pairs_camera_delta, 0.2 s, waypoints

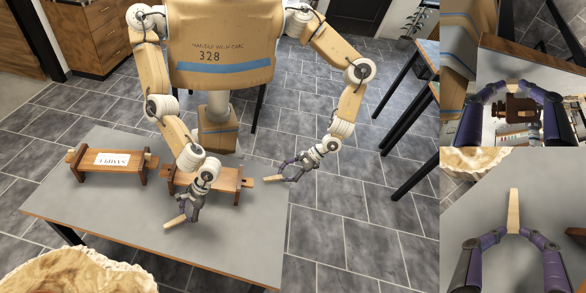R -126 252 900, -40 75 52, -49 -66 58, 19, tips 0 -18 146, 0 18 146. L 268 125 1054, -70 58 42, 20 72 -66, 19, tips 0 18 146, 0 -18 146. Base. Camera 872, 5 -68 -73

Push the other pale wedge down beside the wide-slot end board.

R: position x=+1 y=-27 z=-29 rotation rx=+0.1 ry=+0.0 rz=+0.1 grip=-15 thumb thumb_x=+0 thumb_y=+5 thumb_z=-2 index index_x=+0 index_y=-7 index_z=-2 | L: position x=+1 y=-11 z=-13 rotation rx=+0.0 ry=+0.0 rz=+0.1 grip=-15 thumb thumb_x=+0 thumb_y=-6 thumb_z=-2 index index_x=+0 index_y=+9 index_z=-3 | base forward=+0 left=+0 turn_left=+0.0
